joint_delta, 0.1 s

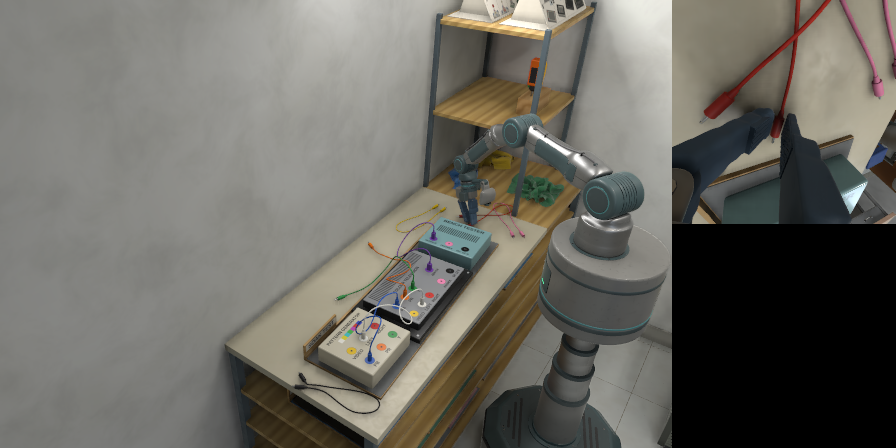R joints 47 78 60 -1 63 -98, 436 -445 22, -25 25 -94, -74 58 35, 15. Torso joints 337. Base. Camera 360 1611 1325, 26 -79 -55, -95 -30 -2

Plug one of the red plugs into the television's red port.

R500507501499491500500 B500500500
